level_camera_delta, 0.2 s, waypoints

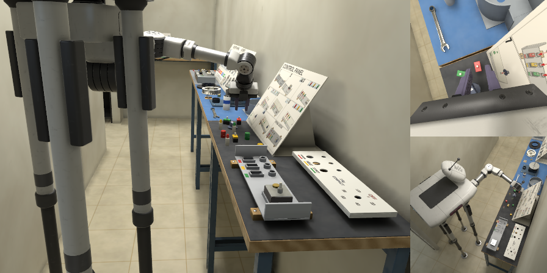R 164 325 1378, 3 87 50, 100 0 -5, 30. Base. Camera 405, 1 32 95, 100 -3 0

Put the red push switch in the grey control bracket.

R499506507 B500500500
